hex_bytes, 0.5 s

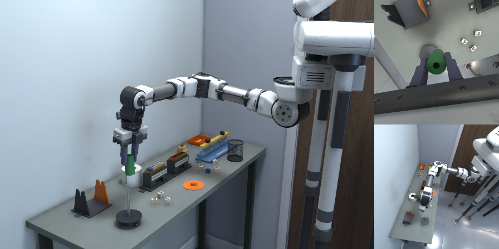R -193 499 1221, -10 99 9, 66 0 75, 33. Base. Camera 704, 0 29 96, 100 -1 0

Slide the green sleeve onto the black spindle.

6465C985F8037F0832BC6800800800
